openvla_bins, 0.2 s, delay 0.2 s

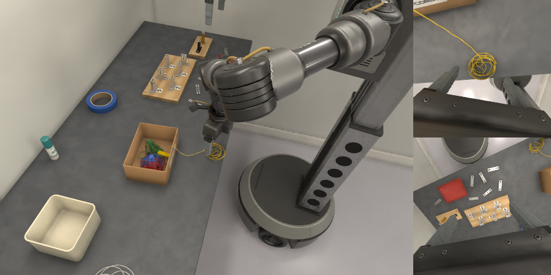R 29 -422 967, -6 65 76, -37 69 -62, 110. L 30 13 958, -6 65 76, 52 -63 58, 94. Camera 790, 6 -65 -76

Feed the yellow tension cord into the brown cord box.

128 128 128 128 128 128 255 127 135 136 128 128 128 204
